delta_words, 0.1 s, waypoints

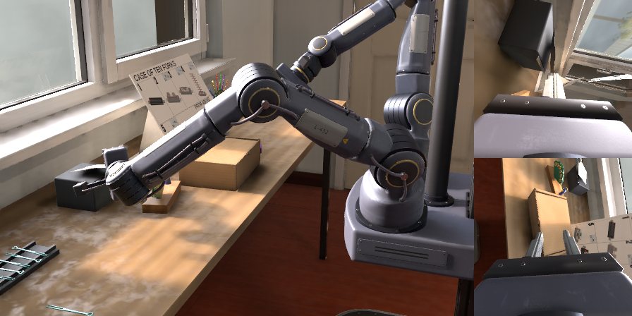R 78 375 1531, -70 64 -31, -71 -64 29, 40. L -294 444 1267, -35 16 92, -13 -98 12, 0. Base. Camera 553, 0 32 95, 100 1 0

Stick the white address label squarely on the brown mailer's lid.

R right 1 up 25 away 24 tipnear 6 cw 1 tipright 6 close 40 L right 12 up 37 away 4 tipaway 1 tipright 1 B500499501
